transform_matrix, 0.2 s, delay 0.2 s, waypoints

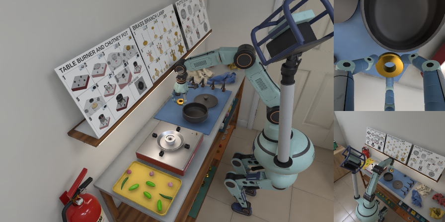R 529 73 948, 5 -1 -100, 19 98 0, 50, tips 0 -32 146, 29 17 146, -29 17 146. Base. Camera 28 1108 1791, 40 -67 -62, -88 -46 -7
matrix: -0.981 0.188 0.046 0.529 0.187 0.982 -0.013 0.073 -0.047 -0.004 -0.999 0.948; gripper: 0.050; thumb: 0.000 -0.032 0.146; index: 0.029 0.017 0.146; middle: -0.029 0.017 0.146
base: 0.000 0.000 0.000

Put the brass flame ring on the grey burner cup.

matrix: -0.982 0.188 0.004 0.493 0.188 0.982 -0.001 0.221 -0.004 0.000 -1.000 0.958; gripper: 0.036; thumb: 0.000 -0.002 0.131; index: -0.008 -0.005 0.123; middle: 0.008 -0.007 0.123
